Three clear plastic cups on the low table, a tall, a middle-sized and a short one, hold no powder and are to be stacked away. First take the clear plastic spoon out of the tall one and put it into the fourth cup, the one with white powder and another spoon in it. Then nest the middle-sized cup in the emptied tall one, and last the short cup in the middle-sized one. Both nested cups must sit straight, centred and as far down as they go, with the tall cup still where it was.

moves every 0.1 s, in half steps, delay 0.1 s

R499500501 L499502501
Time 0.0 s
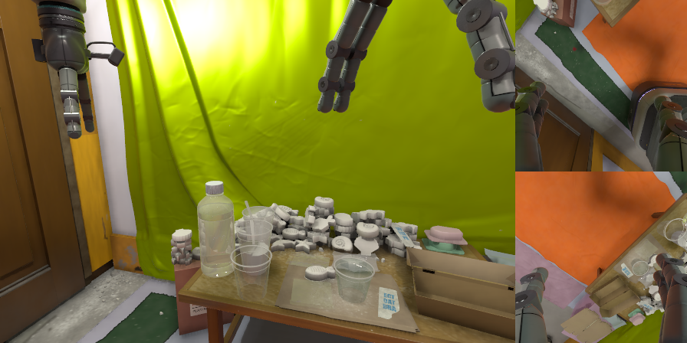C513 R530497309500600500453500588126t500425646i512574647m488574647e525463217 L424505365500600500547500412126t500575645i512426647m488426647e340477329

hold
L502506504499500499500
R497502500 L506510508498500496500
L513514515497502494500e515512508
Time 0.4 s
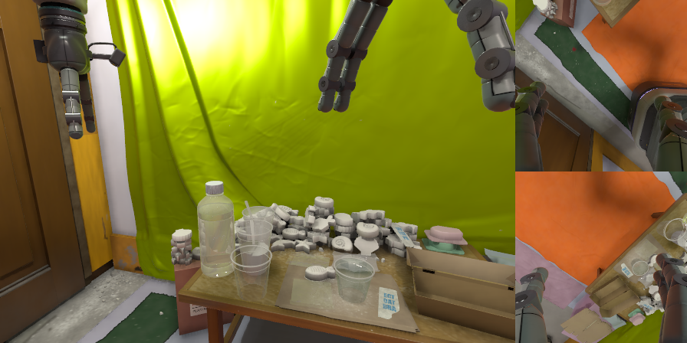C513 R530497309500600500453500588126t500425646i512574647m488574647e525463217 L425505366500600499547499412126t500575645i512426647m488426647e340477329

L522518520495502493500e523518510
L528524526494502492500e529522513
L535526529494502489500e532522515
L540532534494504489500e536524517
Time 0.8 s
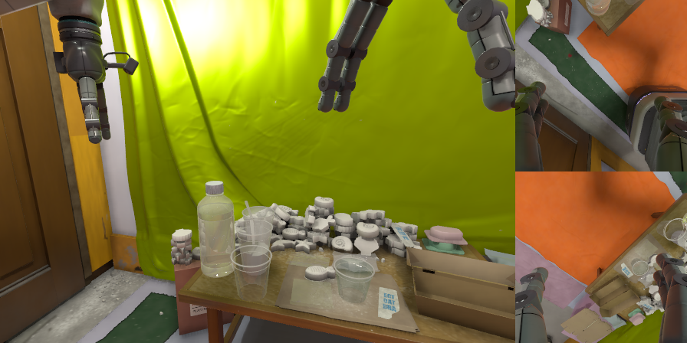C513 R530497309500600500453500588126t500425646i512574647m488574647e525463216 L430509370505600496545494411126t500575645i512426647m488426647e344480331

L549534539494504486500e542524519
L554534541494506486500e548524522
L559538543494506486500e552524523
L564538545494506486500e558522526
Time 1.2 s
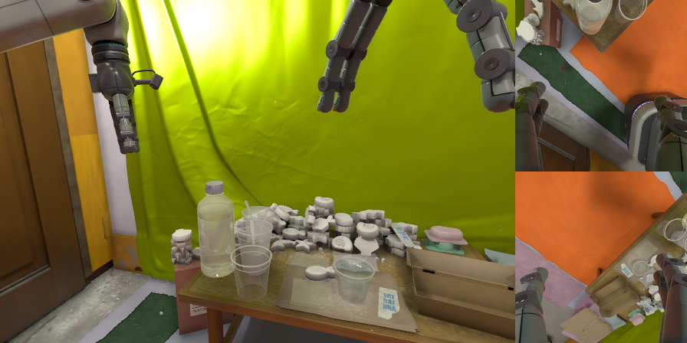C513 R530497309500600500453500588126t500425646i512574647m488574647e525463216 L441516378513599490541486410126t500575645i512426647m488426647e352485335

L569538546495508485500e559520527
L573536548498508485500e564516528
L577536549499510486500e568512529
L577530549501510487500e569506531
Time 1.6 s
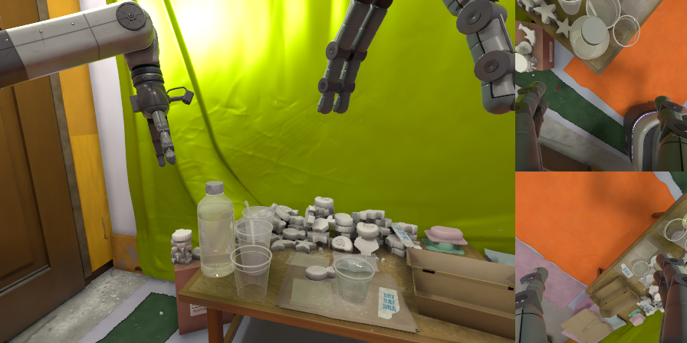C513 R530497309500600500453500588126t500425646i512574647m488574647e525463216 L456523387522596486535478409126t500575645i512426647m488426647e365489341

L576528550502510489500e569500531
L575524552504508490500
L572520552505508491500
L566516552508508491500
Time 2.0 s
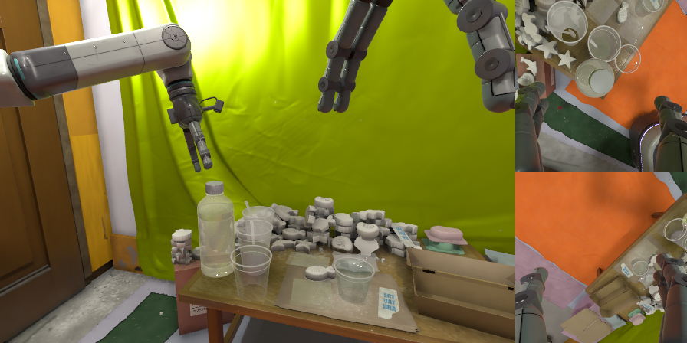C513 R530497309500600500453500588126t500425646i512574647m488574647e525463216 L472528397527595485527477406126t500575645i512426647m488426647e380489347

L561510552510508492500e561480528
L553504551510508495500e555474529
L546498553511508497500e552472526
L541498550511506497500e548474522
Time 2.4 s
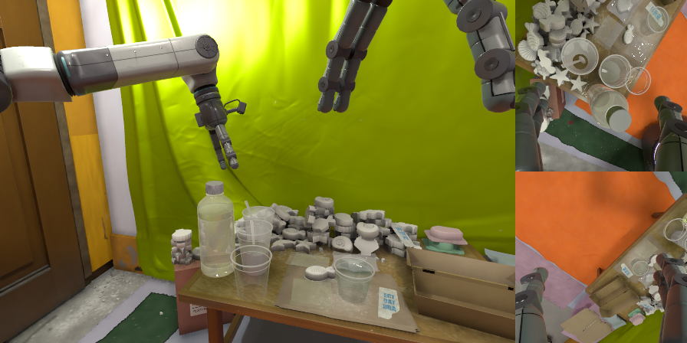C513 R530497309500600500453500588126t500425646i512574647m488574647e525463216 L485530408530595488520482404126t500575645i512426647m488426647e393486353

L535494548511506497500e543474518
L528492547513504498500e538474515
L522490541511504499500e530476514
L516490536508502500500e526478513
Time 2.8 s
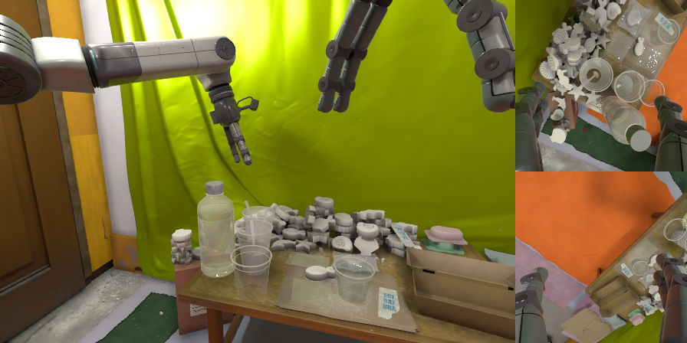C513 R530497309500600500453500588126t500425646i512574647m488574647e525463216 L492528418530595494516489402126t500575645i512426647m488426647e402480356

L511492529507502498500e520482510
L507492522e514486505
L503496514504500498500e510490504
L502500507503500500500e506496503
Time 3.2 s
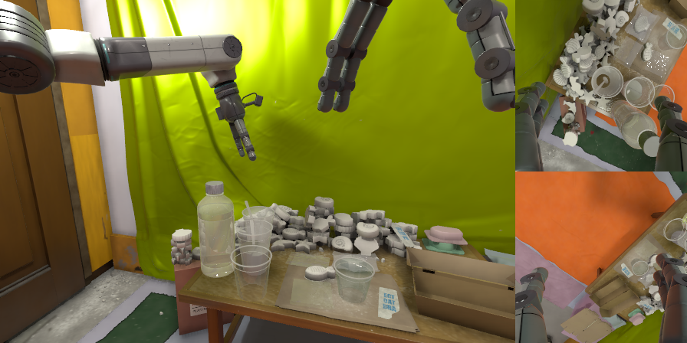C513 R530497309500600500453500588126t500425646i512574647m488574647e525463216 L494526424531595498514493401126t500575645i512426647m488426647e406477358

hold
hold
hold
hold
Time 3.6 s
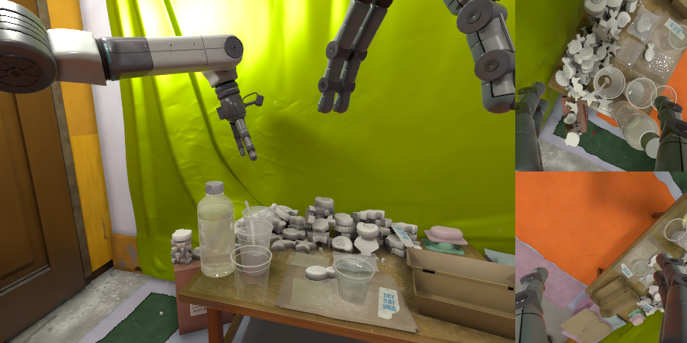C513 R530497309500600500453500588126t500425646i512574647m488574647e525463216 L494526424531595499514494401126t500575645i512426647m488426647e407476359

hold
hold
L497504500
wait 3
L497520500t500495500i500505500m500505500
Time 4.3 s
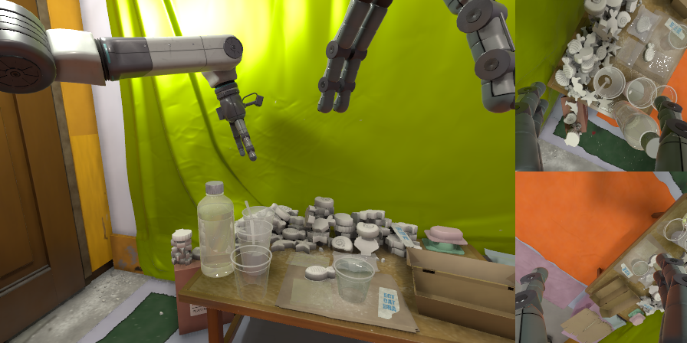C513 R530497309500600500453500588126t500425646i512574647m488574647e525463216 L494526424531595499514494401126t500575645i512426647m488426647e407476359

L497538500t500489500i500511500m500511500
L497552500500498500500t500488500i500512500m500512500
L497552500t500490500i500511500m500511500
L497552500500498500500t500492500i500511500m500511500
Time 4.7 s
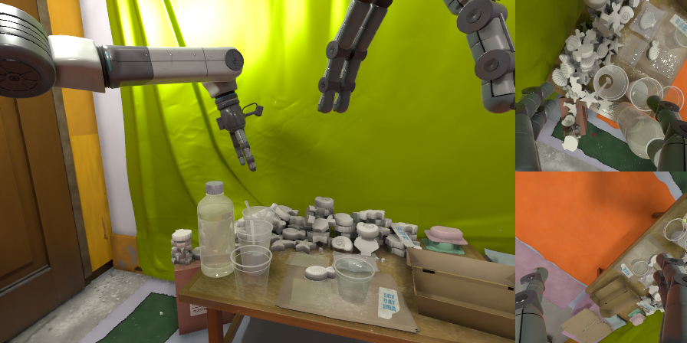C513 R530497309500600500453500588126t500425646i512574647m488574647e525463216 L494534424531595499515494401110t500564646i512437647m488437647e407478358

L497554500500498500500t500494500i500511500m500511500
L499552499500496500500t500495500i500511500m500511500
L497552497t500494500i500511500m500511500
L497546500t500493500i500511500m500511500
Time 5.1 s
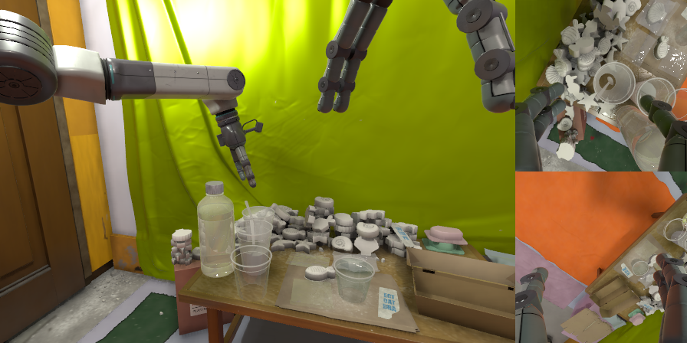C513 R530497309500600500453500588126t500425646i512574647m488574647e525463216 L494544424531595499517494402090t500557646i512450647m488450647e409481356

L497538500t500492500i500511500m500511500
L500532500t500492500i500512500m500512500
L497534500t500491500i500512500m500512500
L499532501t500491500i500512500m500512500
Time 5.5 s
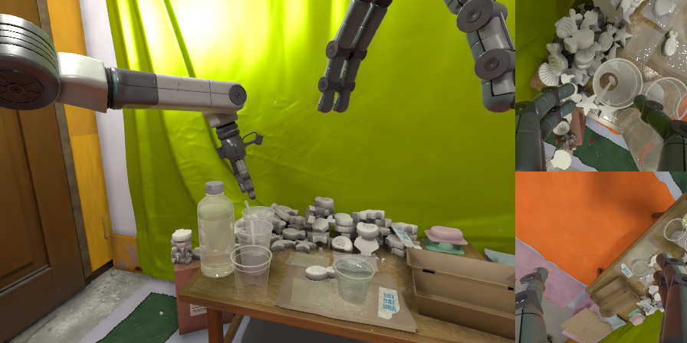C513 R530497309500600500453500588126t500425646i512574647m488574647e525463216 L494552424531595499517494402068t500548646i512463647m488463647e412483354

L499530501t500491500i500512500m500512500
L500532500t500490500i500513500m500513500
L500530500t500488500i500506500m500506500
Lt500488500i500506500m500506500
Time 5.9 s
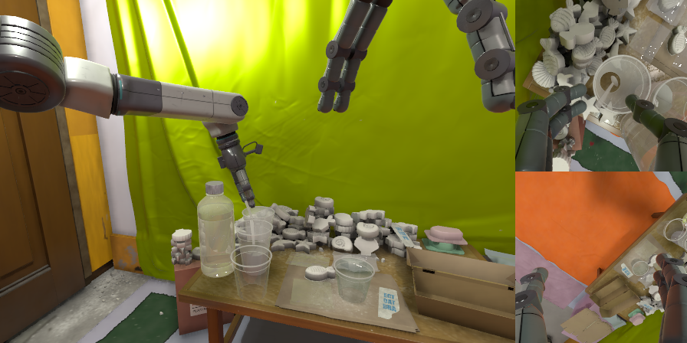C513 R530497309500600500453500588126t500425646i512574647m488574647e525463216 L494558424531595499517494402043t500537646i512477647m488477647e415484353

L499506501t500487500
Lt500497499i500504499m500504499
Lt500490496i500510497m500510497
Lt500495500i500504500m500504500
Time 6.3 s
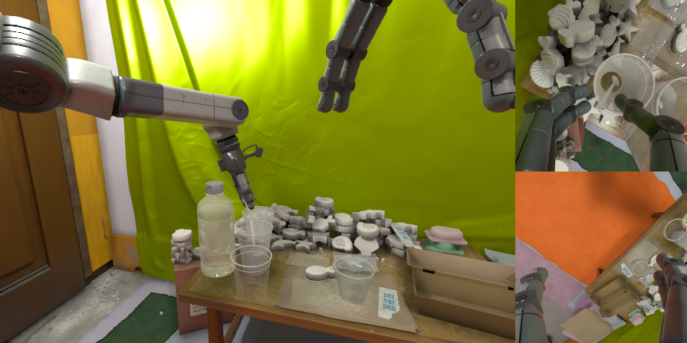C513 R530497309500600500453500588126t500425646i512574647m488574647e525463216 L494560424531595500517494402027t500525646i512481647m488481647e416484352

Lt500496500i500504500m500504500
Lt500499501i500502501m500502501
Lt500496500i500504500m500504500
Li500504500m500504500
Li500504500m500504500
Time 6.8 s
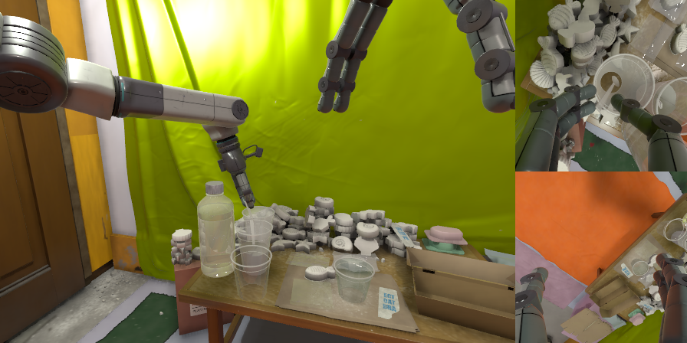C513 R530497309500600500453500588126t500425646i512574647m488574647e525463216 L494560424531595500517494402016t500520645i512487646m488487646e416484352

Lt500496500i500504500m500504500
Lt500496500i500504500m500504500
Li500504500m500504500
Lt500496500i500504500m500504500
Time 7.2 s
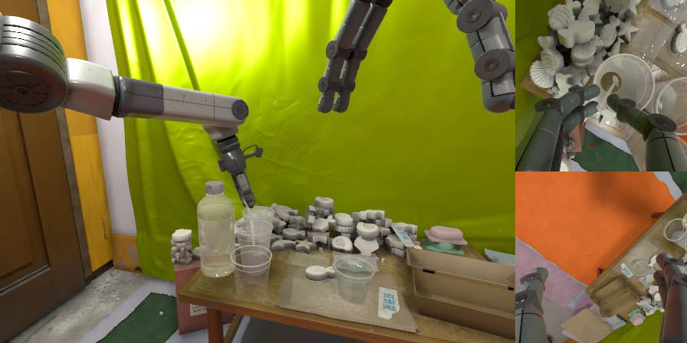C513 R530497309500600500453500588126t500425646i512574647m488574647e525463216 L494560424531595500517494402006t500515645i512491646m488491646e416484352

Lt500496500i500504500m500504500
hold
Lt500496500
Lt500496500
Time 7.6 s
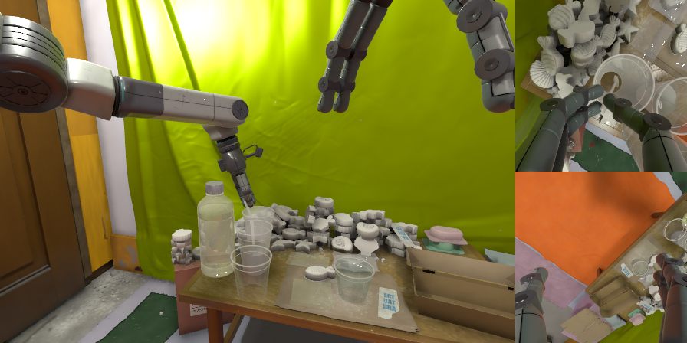C513 R530497309500600500453500588126t500425646i512574647m488574647e525463216 L494560424531595500517494402000t500511645i512495646m488495646e416484352

Lt500496500
Lt500499499i500502499m500503499
Lt500497497i500504498m500506497
L499498499t500494496i500506497m500508496
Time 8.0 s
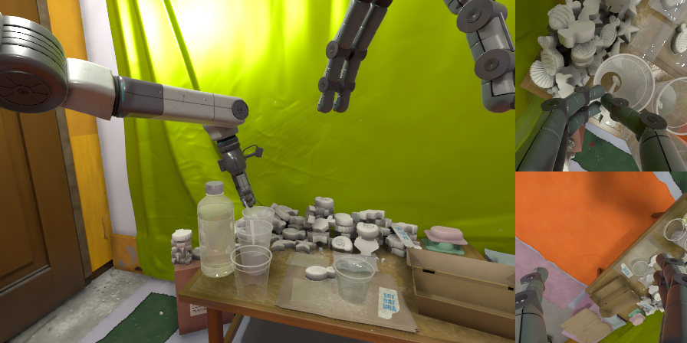C513 R530497309500600500453500588126t500425646i512574647m488574647e525463216 L494560424531595500517494402000t500508645i512496646m488495647e416484352

L499480499m500507497
L499458501m500505498
L497428503
L499410501e466478520
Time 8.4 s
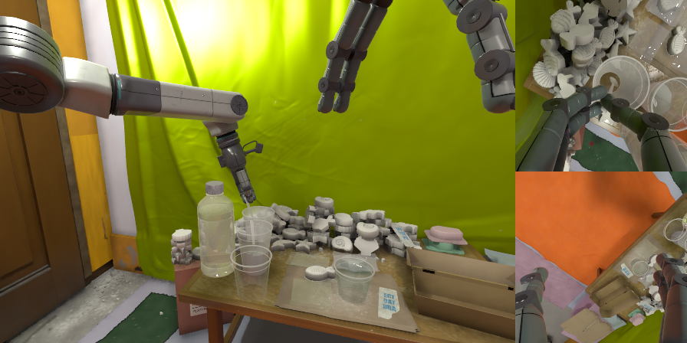C513 R530497309500600500453500588126t500425646i512574647m488574647e525463216 L494555424531595500517494402000t500508644i512499645m488497646e413484353

L499400501e469474523
L499402499e477472519
L503408494
L508420485500498503500
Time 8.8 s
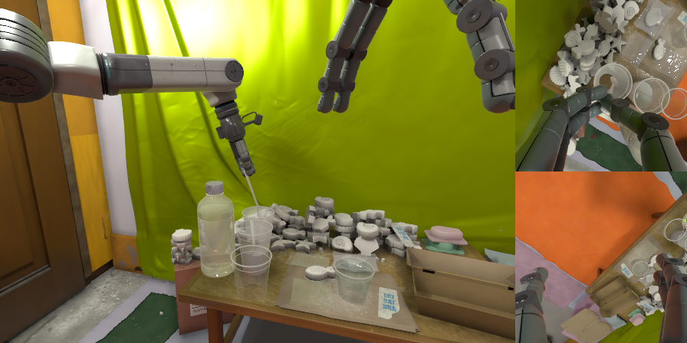C513 R530497309500600500453500588126t500425646i512574647m488574647e526463216 L494536424531595500517495402000t500508644i512499645m488497646e407479357

L517452467505488515500
L527484449508480529500
L534502442512476535500t500495498
L533504446512474535500
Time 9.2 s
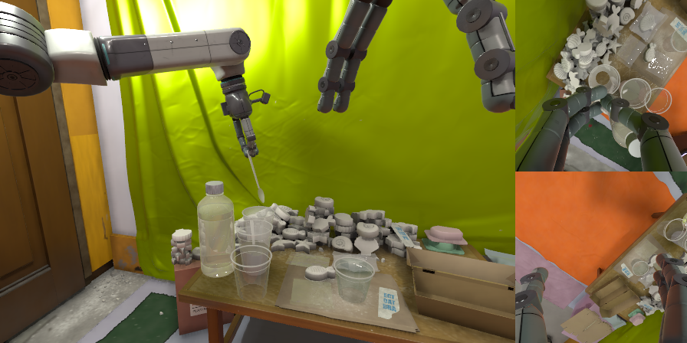C513 R530497309500600500453500588126t500425646i512574647m488574647e525463216 L497525418520598505525500403000t500508644i512499645m488497646e408478358

L529508448512472535500
L529508448512472538500
L531508445512474538500
L534508445513476536500
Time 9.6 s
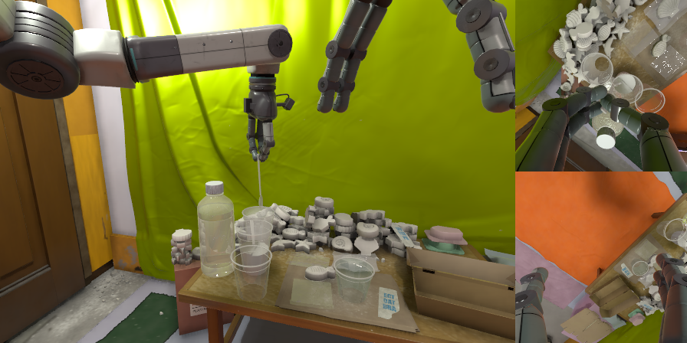C513 R530497309500600500453500588126t500425646i512574647m488574647e525463216 L503526407493599515541516410000t500508644i512499645m488497646e422479354

L530508449511480529500m500506498
L521506459507486520500
L509502478503492508500
L502502491502498504500
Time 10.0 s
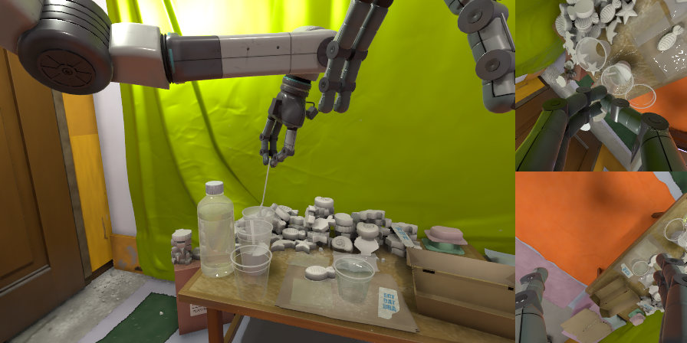C513 R530497309500600500453500588126t500425646i512574647m488574647e525463216 L508526397470594519548532419000t500508644i512499645m488497646e438478347

Lt500494498
hold
L499506501
L497526500501500499500i500504499m500506497
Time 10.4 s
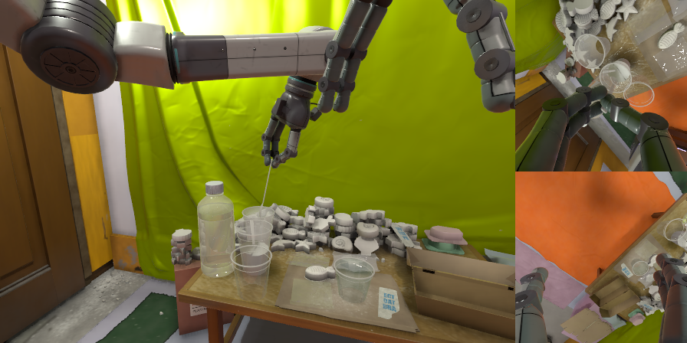C513 R530497309500600500453500588126t500425646i512574647m488574647e525463216 L509526396468593520548534419000t500508644i512499645m488497646e439478346

L497548500503500497500e497508497
L497572500
L499580501
L499584499
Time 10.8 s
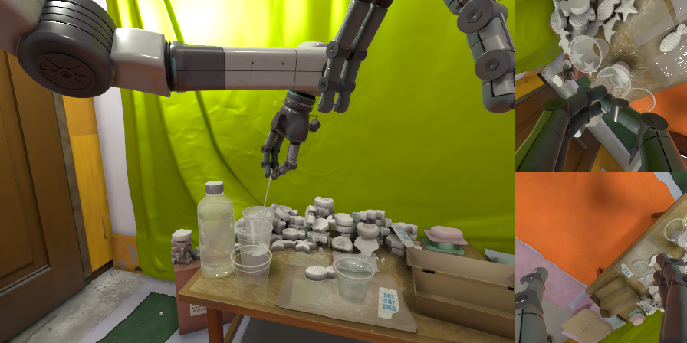C513 R530497309500600500453500588126t500425646i512574647m488574647e525463216 L509535396469593521549534420000t500508645i512499645m488497646e439479345

L499570501
L499554501
L499548499
L499542499
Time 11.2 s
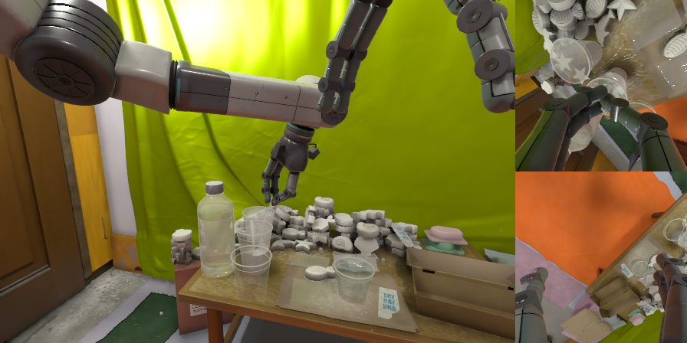C513 R530497309500600500453500588126t500425646i512574647m488574647e525463216 L509550396469593521549534420000t500508645i512499645m488497646e442482341

L500538500
L500522500
hold
hold
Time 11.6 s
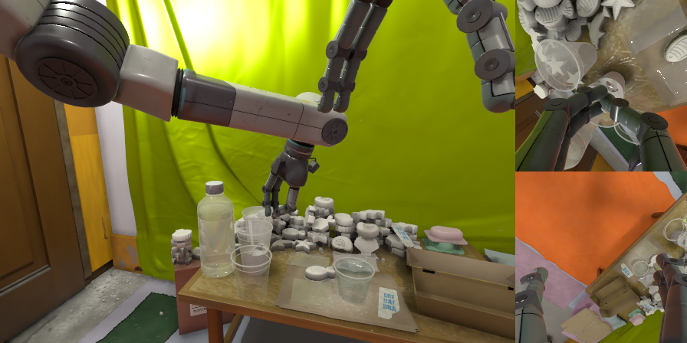C513 R530497309500600500453500588126t500425646i512574647m488574647e525463216 L509556396469593521549534420000t500508645i512499645m488497646e445482338

L499502501
hold
hold
hold
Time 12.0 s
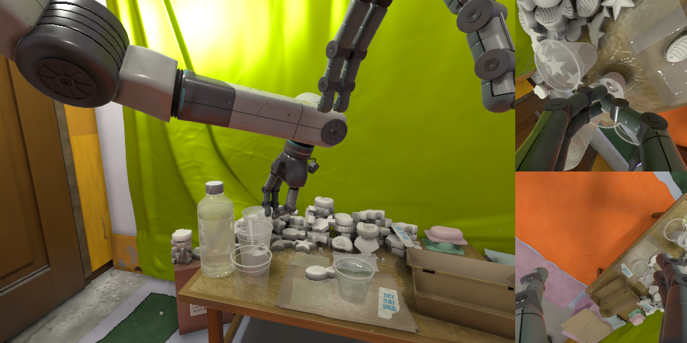C513 R530497309500600500453500588126t500425646i512574647m488574647e525463216 L509557396469593521549534420000t500508645i512499645m488497646e445482338

hold
hold
hold
Lt500497499i500502499m500503499
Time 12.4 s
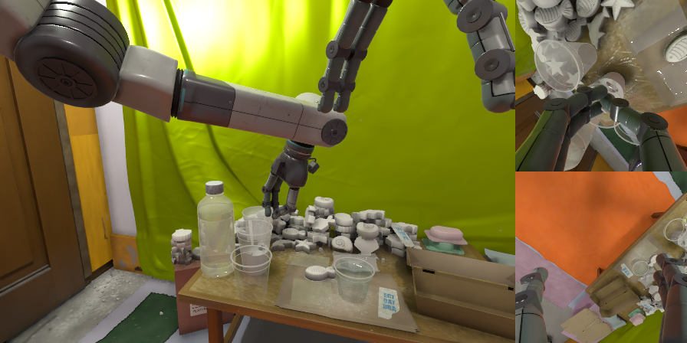C513 R530497309500600500453500588126t500425646i512574647m488574647e525463216 L509557396469593521549534420000t500508645i512499645m488497646e445482338

Lt500501500i500499500m500499500
hold
Lt500502500i500498500m500498500
Lt500502500i500497500m500498500
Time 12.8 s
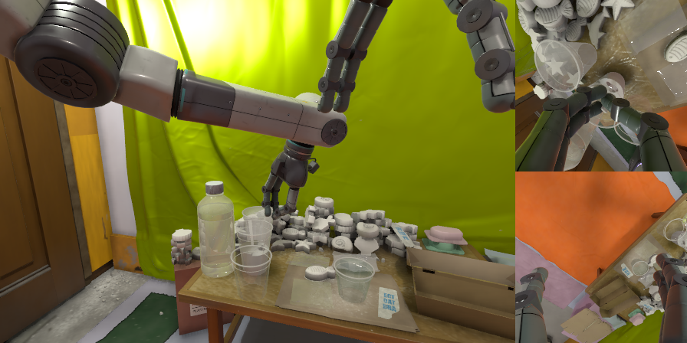C513 R530497309500600500453500588126t500425646i512574647m488574647e525463216 L509557396469593521549534420000t500509645i512498646m488496646e445482339

Lt500504500i500496500m500496500
Lt500511500i500487501m500488500
Lt500515500i500482501m500483500
Lt500519500i500479501m500480500
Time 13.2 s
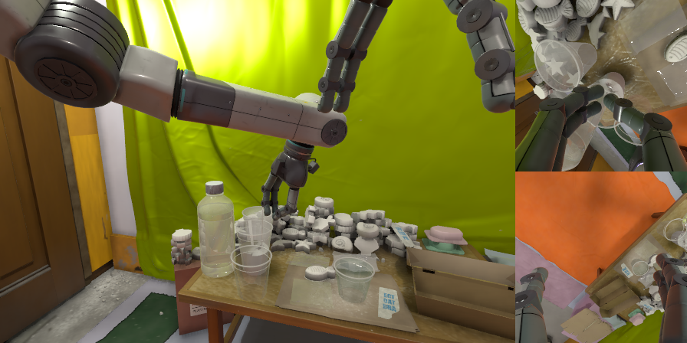C513 R530497309500600500453500588126t500425646i512574647m488574647e525463216 L509557396469593521549534420003t500513645i512494646m488492646e445482339

Lt500519500i500478500m500479500
Lt500519500i500479500m500480500
Lt500519500i500479500m500480500
Lt500519500i500480500m500480500
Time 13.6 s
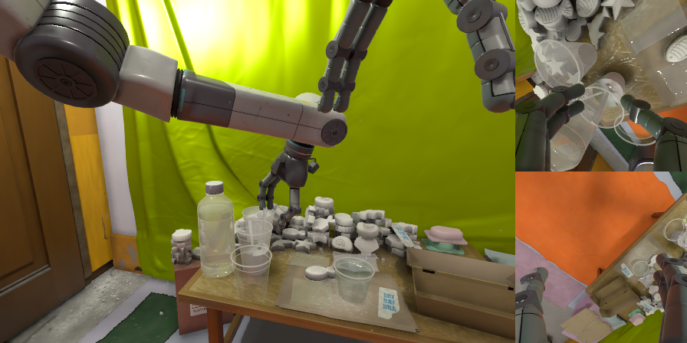C513 R530497309500600500453500588126t500425646i512574647m488574647e525463216 L509557396469593521549534420049t500535645i512469647m488469647e444482339

Lt500519500i500480500m500480500
Lt500513500
Lt500506500i500491500
hold
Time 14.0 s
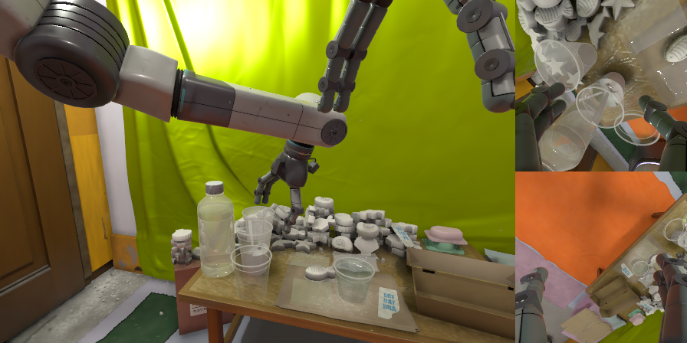C513 R530497309500600500453500588126t500425646i512574647m488574647e525463216 L509557396469593521549534420093t500557645i512447647m488446647e444482339

hold
Lm500499500
hold
hold
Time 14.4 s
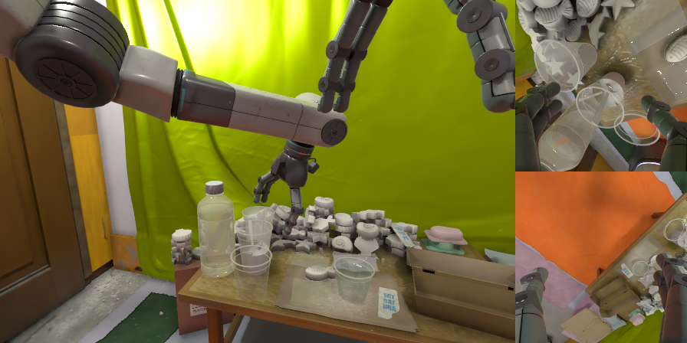C513 R530497309500600500453500588126t500425646i512574647m488574647e525463216 L509557396469593521549534420097t500558645i512443647m488444647e445482339

hold
hold
hold
hold
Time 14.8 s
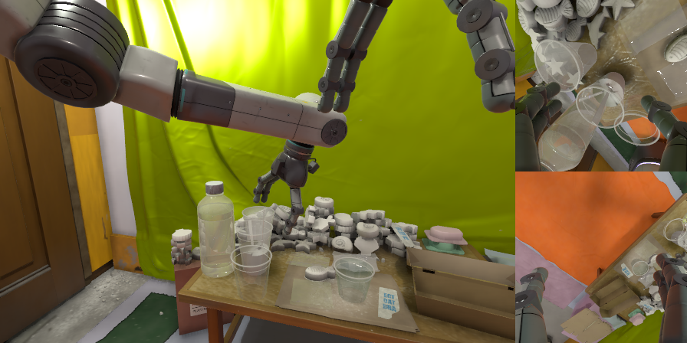C513 R530497309500600500453500588126t500425646i512574647m488574647e525463216 L509557396469593521549534420097t500558645i512443647m488443647e445482339

hold
L497486500
L497466497
L492446490501498499500e466500526
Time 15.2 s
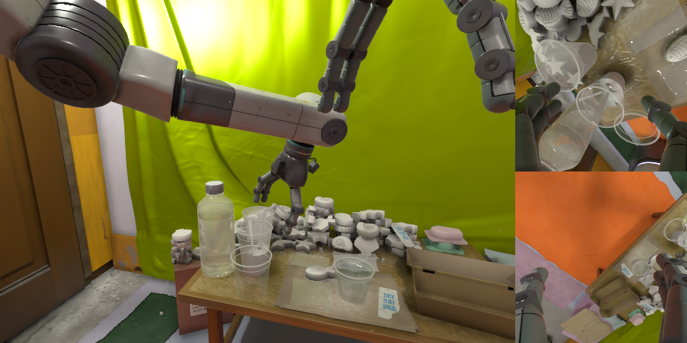C513 R530497309500600500453500588126t500425646i512574647m488574647e525463216 L509556395469593521549534420097t500558645i512443647m488443647e444483339

L486434477501494496500
L477442466504480487500
L473462459504462474500
L470482456506450467500
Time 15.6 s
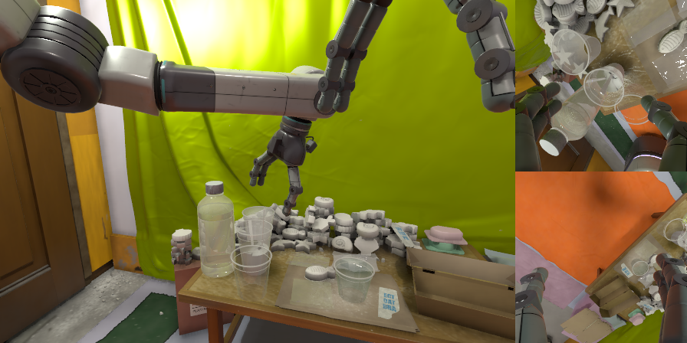C513 R530497309500600500453500588126t500425646i512574647m488574647e525463216 L507543391473594521555533423098t500558645i512443647m488443647e433485344

L470492456507446463500
L471500455507444463500
L472508456507446463500e424544477
L474522455506452467500
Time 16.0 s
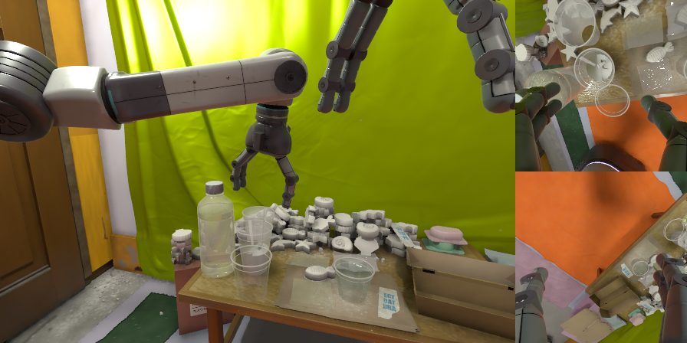C513 R530497309500600500453500588126t500425646i512574647m488574647e525463216 L501541382490598519585518451098t500558645i512443647m488443647e416495342

L471536455506458470500
L477556463503472481500
L486576477501488493500e486540444
L494578486e510540436
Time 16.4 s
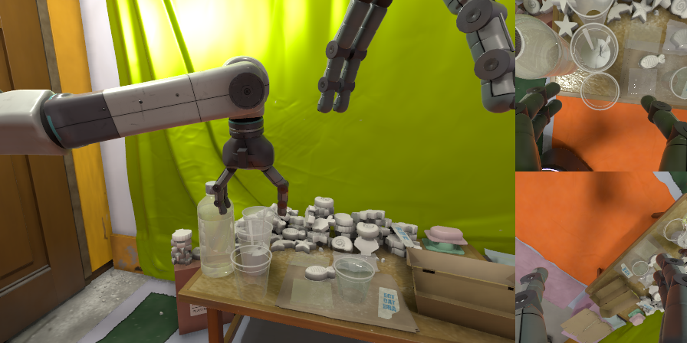C513 R530497309500600500453500588126t500425646i512574647m488574647e525463216 L496547373504597522598500478098t500558645i512443647m488443647e402503335

L495560493e514532446
L497532500e511516470
L497516500
hold
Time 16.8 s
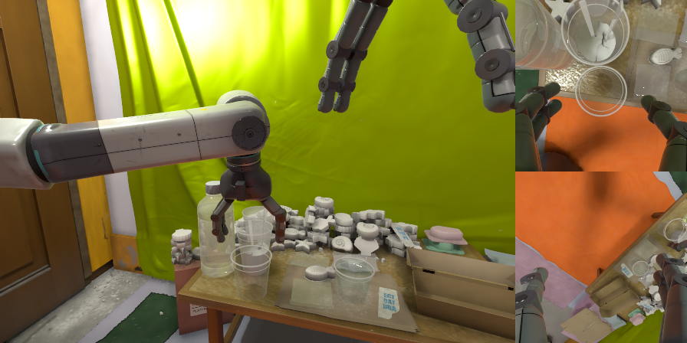C513 R530497309500600500453500588126t500425646i512574647m488574647e525463216 L496560371504598522598500480098t500558645i512443647m488443647e404510325

hold
hold
hold
hold
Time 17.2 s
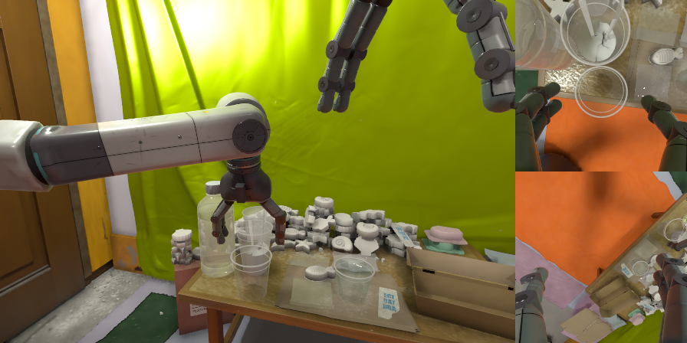C513 R530497309500600500453500588126t500425646i512574647m488574647e525463217 L496560371504597522598500479098t500558645i512443647m488443647e404510324

hold
L499516501t500497500i500501500m500502500
L500530503t500495500i500504500m500505500
L501540501t500495500
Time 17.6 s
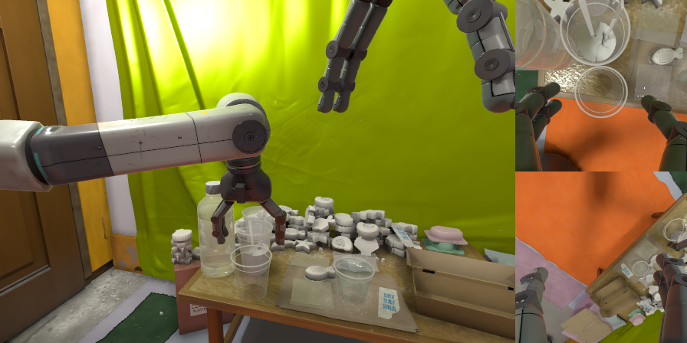C513 R530497309500600500453500588126t500425646i512574647m488574647e525463216 L496561372504597522598500479097t500558645i512443647m488443647e404510324

L501540501i500504500m500505500
L500538500t500498500i500504500m500505500
L497532500i500504500m500505500
L499520499t500498500i500504500m500505500
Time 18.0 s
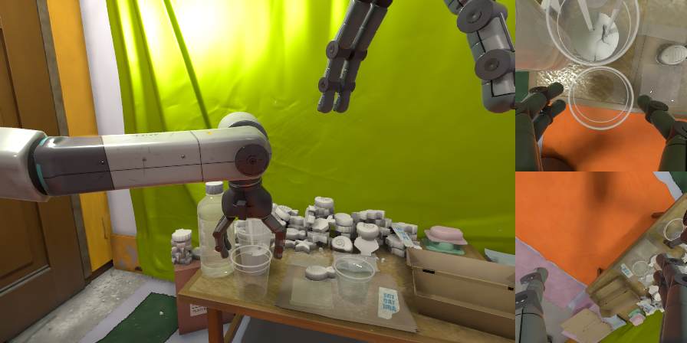C513 R530497309500600500453500588126t500425646i512574647m488574647e525463216 L496569372504598522598500480087t500553645i512448647m488449647e405510323

Lt500497500i500504500m500505500
L500502500t500496500i500504500m500505500
Lt500496500i500504500m500505500
Lt500496500i500504500m500505500
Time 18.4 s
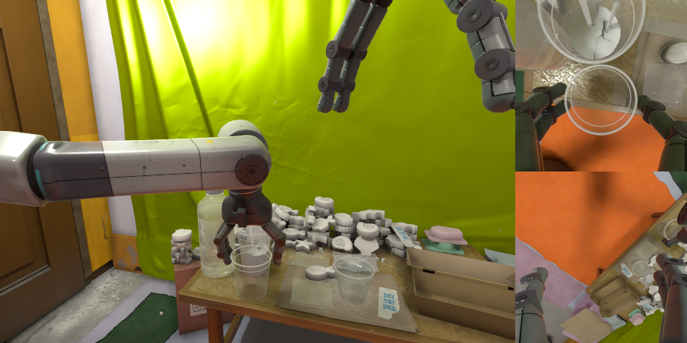C513 R530497309500600500453500588126t500425646i512574647m488574647e525463217 L496571371504597522598500479080t500550645i512452647m488455647e405511322

Lt500497500i500505500m500505500
Lt500501500i500505500m500501500
Li500505500
Li500505500
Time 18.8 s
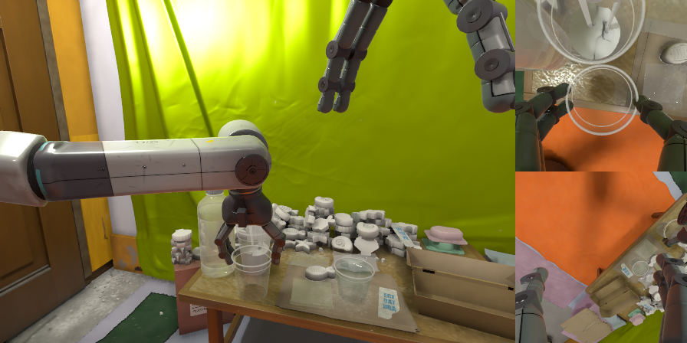C513 R530497309500600500453500588126t500425646i512574647m488574647e525463217 L496571372504597522598500479074t500548645i512457647m488458647e405511322

Lt500498500i500500499m500501500
Lt500493500i500501500m500503500
hold
Li500503500m500504500
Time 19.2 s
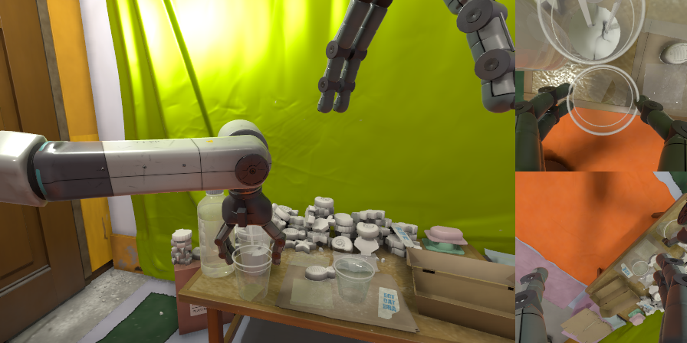C513 R530497309500600500453500588126t500425646i512574647m488574647e525463217 L496571372504597522598500479073t500549645i512458646m488458647e405511322

Lt500496500i500505500
hold
hold
hold
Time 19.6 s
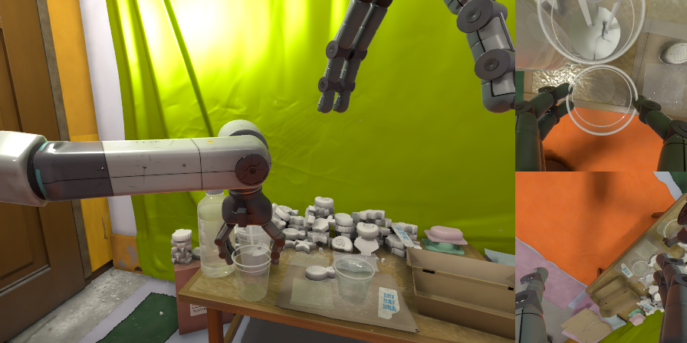C513 R530497309500600500453500588126t500425646i512574647m488574647e525463217 L496571372504597522598500479071t500547645i512458647m488459647e405511322

hold
L499480501
L499456501
L499428501e496492516
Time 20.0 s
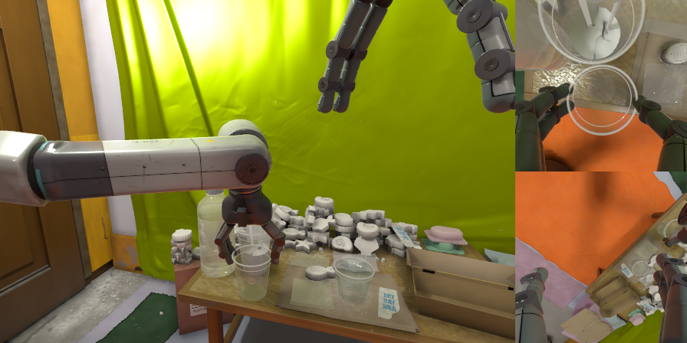C513 R530497309500600500453500588126t500425646i512574647m488574647e525463217 L496570372504597522598500479071t500547645i512459647m488459647e405511322

L497412500e499490518
L499400501e505488518
L500396503e514488518
L501398511e521486524
